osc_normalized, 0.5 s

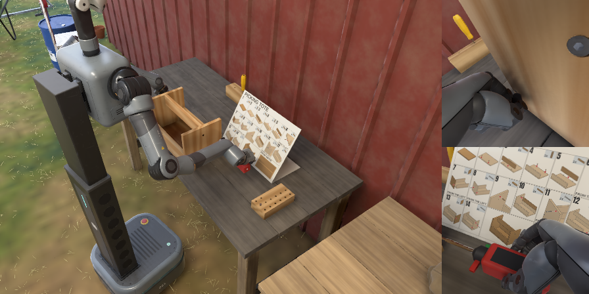R 480 -367 855, 11 43 -90, 98 -18 3, 35, tips 16 19 124, 26 71 125, 6 71 124, -15 72 120. L 560 216 827, -15 -20 -97, -83 56 1, 0, tips 37 -65 102, 25 -44 64, 6 -41 65, -13 -38 59. Base. Camera -481 -1199 2048, 53 54 -66, 70 -71 -1

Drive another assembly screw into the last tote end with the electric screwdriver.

[-0.001, 0.005, -0.001, 0.000, 0.000, 0.000, 0.58, 0.007, 0.000, -0.006, 0.000, 0.000, 0.000, 0.000, 0.000, 0.000, 0.000, 0.000, 0.001, 0.000, 0.000, 0.000, 0.000, 0.000, 0.000, 0.99, 0.007, 0.005, 0.001, 0.000, 0.000, 0.000, 0.000, 0.000, 0.000, 0.000, 0.000, 0.000, 0.000, 0.000, 0.000]
